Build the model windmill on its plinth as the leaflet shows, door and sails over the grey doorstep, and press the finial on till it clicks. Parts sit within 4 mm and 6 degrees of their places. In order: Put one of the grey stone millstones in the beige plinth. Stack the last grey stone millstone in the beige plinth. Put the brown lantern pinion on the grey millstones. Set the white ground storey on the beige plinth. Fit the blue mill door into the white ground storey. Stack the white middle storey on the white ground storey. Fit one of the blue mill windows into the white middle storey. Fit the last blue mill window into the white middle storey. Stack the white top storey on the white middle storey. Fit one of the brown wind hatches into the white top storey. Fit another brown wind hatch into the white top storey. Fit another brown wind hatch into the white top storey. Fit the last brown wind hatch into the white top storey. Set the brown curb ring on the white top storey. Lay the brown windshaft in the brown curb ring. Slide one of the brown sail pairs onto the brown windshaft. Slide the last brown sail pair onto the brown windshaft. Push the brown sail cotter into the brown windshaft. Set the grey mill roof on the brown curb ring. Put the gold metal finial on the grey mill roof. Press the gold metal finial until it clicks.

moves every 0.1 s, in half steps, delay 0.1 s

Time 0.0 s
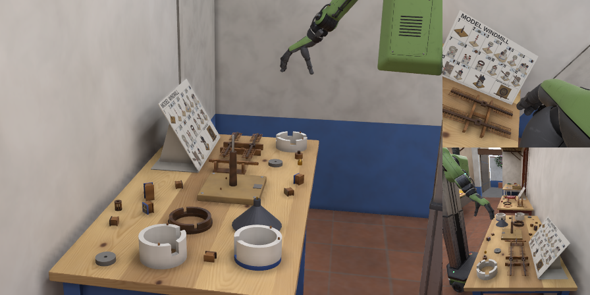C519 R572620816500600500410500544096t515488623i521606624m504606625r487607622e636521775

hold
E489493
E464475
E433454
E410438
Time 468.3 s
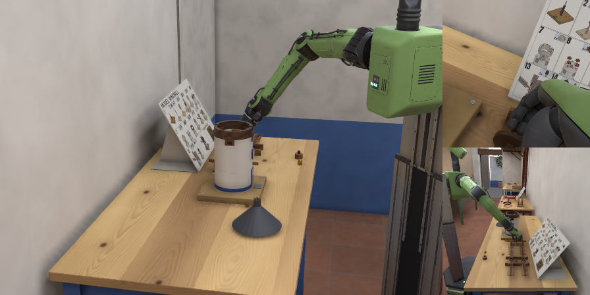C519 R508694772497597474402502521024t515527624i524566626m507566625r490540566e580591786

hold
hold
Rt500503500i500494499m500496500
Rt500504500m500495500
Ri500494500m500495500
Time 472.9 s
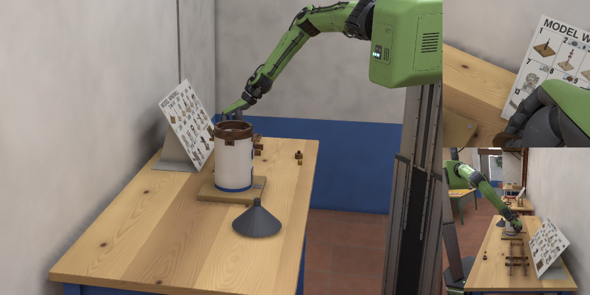C519 R508672772497597474402502521001t515536624i524553625m506553625r490543556e580569786

hold
B500500495
B500500481
R502498502 B500500464
B501500454
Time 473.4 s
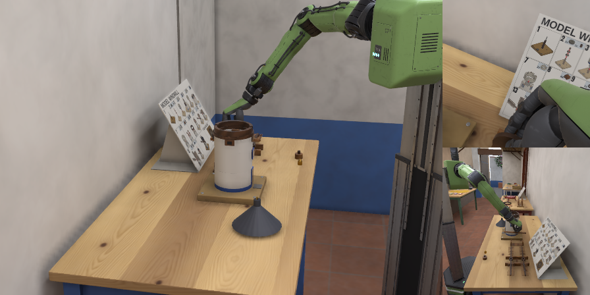C519 R510672775496597474403502523001t515536624i524553625m506553625r490543556e582569788

R505500503 B501500457
B500500471
R497500497
R496498495
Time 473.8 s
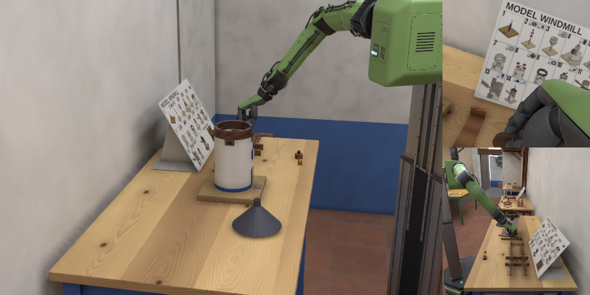C519 R523672791493597475406502534001t515537624i524553625m506553625r490543556e597569794

Rt500512496i498493497m500495497
R498500499
hold
hold
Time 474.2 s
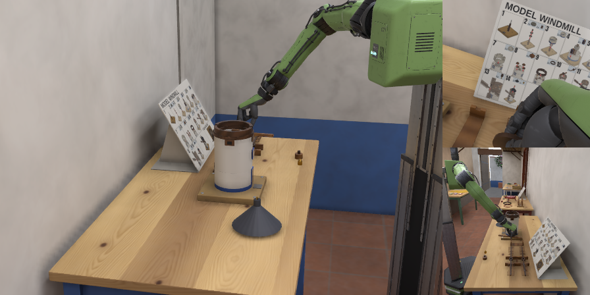C519 R523671790493597475406502534001t514537624i523553625m506553625r490543556e596569794

R484486494502502501500
R463472488506504505500
R442458480507506508500
R431448472507510510500
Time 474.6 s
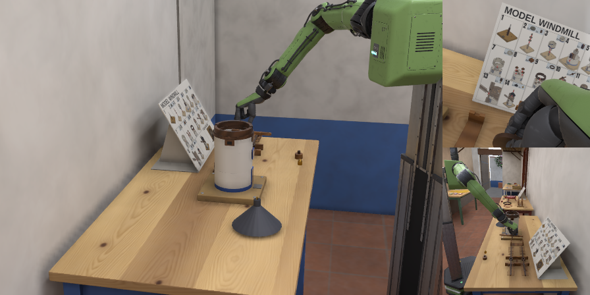C519 R519669789491597477406500535001t514537624i523552625m506553625r490543556e594567794

R430440467508510512500
R430434462508508512500
R434432455508508514500
R439432449506508515500
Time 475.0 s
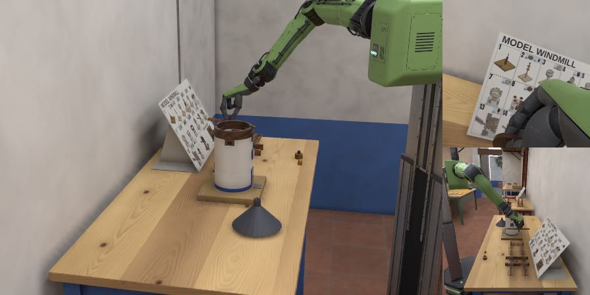C519 R504656782482597483409490541001t514537624i523552625m506553625r490543556e584559791

R444432446506506515500
R449432442505504515500
R457432433503502516500
R466434427503502516500
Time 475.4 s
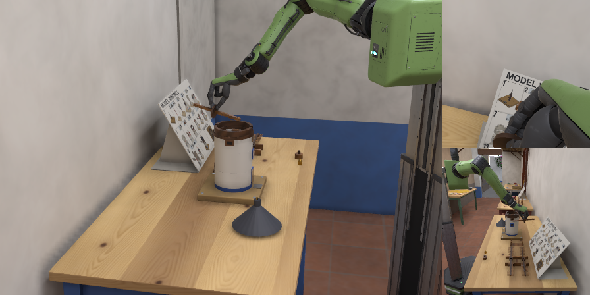C519 R491642771470595488413479545001t514537624i523552625m506553625r490543556e573548785

R477438421503500516500t501512496i499495498
R487444414502496514500
R502454410500492508500
R518470407497488503500
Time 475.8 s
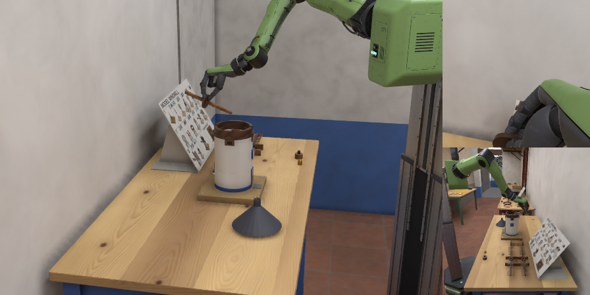C519 R486629754460591490416468544001t514537624i523553625m506553625r490543556e563537777

R536492412496486495500
R551514420496482487500
R562534436494480479500
R569548450493480475500
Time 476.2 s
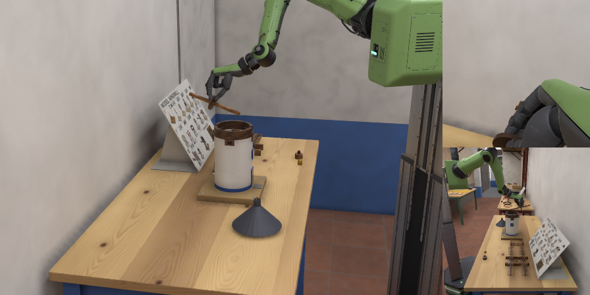C519 R494627735464592484411471536001t514537624i524553625m506553625r490543556e558531769

R567550466495482475500
R559546474493482477500
R545536483494486481500
R530524489496492487500
